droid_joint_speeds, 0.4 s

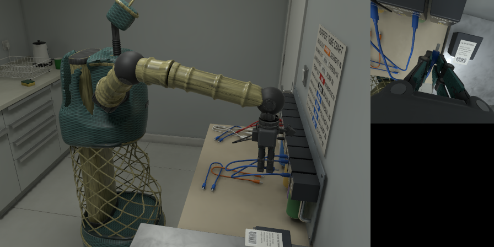R joints 141 48 17 65 -49 -78 0, 798 -695 1098, 4 -1 -100, -13 -99 1, 12. Torso joints 585. Base. Camera 679 -1683 1688, -14 90 -41, 99 16 0

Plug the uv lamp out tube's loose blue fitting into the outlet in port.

[-0.26, -0.03, 0.08, -0.16, 0.05, 0.15, -0.26, 1.00, 0.000, 0.000, 0.000, 0.000]
